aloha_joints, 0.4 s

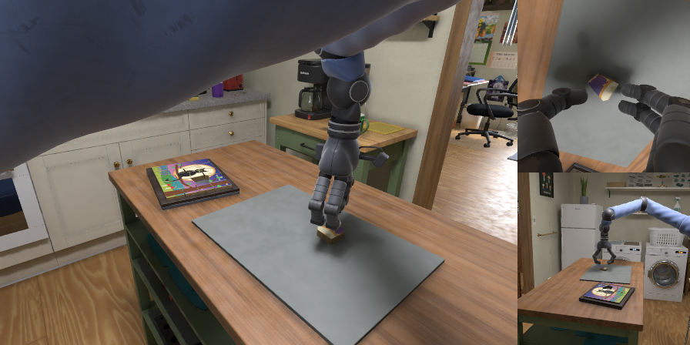R joints 120 39 -120 106 -75 19 -46, 750 -250 58, -2 -1 -100, -94 -33 2, 49, tips 0 -36 160, 15 35 162, -15 35 161. Torso joints 581. Base. Camera 259 -584 403, 60 70 -39, 76 -65 0
[2.090, 0.680, -2.098, 1.851, -1.301, 0.340, -0.805, 0.32, 0.000, -0.036, 0.160, 0.015, 0.035, 0.162, -0.015, 0.035, 0.161, 0.581, 0.000, 0.000, 0.000]

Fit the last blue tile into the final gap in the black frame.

[2.089, 0.680, -2.110, 1.841, -1.281, 0.346, -0.238, 0.32, 0.000, -0.036, 0.160, 0.015, 0.036, 0.162, -0.015, 0.036, 0.162, 0.581, 0.000, 0.000, 0.000]
